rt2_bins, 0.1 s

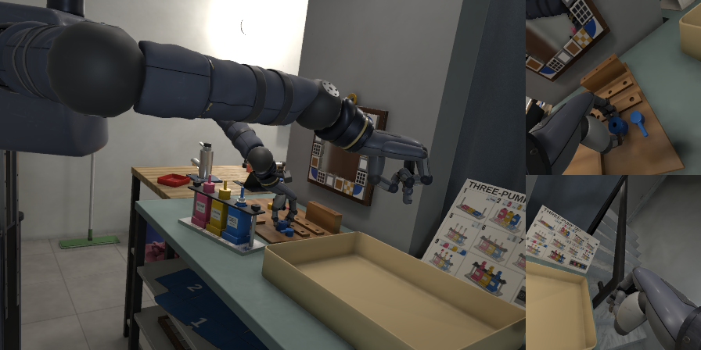R 688 -331 297, 43 1 -90, 90 -1 43, 0, tips 21 44 80, 18 47 124, 6 44 75, -10 40 66, -22 39 60. L 609 252 37, 0 0 -100, -84 -54 0, 27, tips 15 -25 124, 24 -68 125, 6 -67 125, -10 -40 66, -21 -39 59. Base. Camera 357 -963 456, 14 97 -22, 99 -11 12

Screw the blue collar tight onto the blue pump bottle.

0 128 128 128 128 128 128 255 128 128 128 128 128 128 128 128 128 128 128 128 128 128 128 128 128 131 128 128 129 226 128 126 128 128 129 128 128 128 128 128 128 128 128 128 128 128 128 128
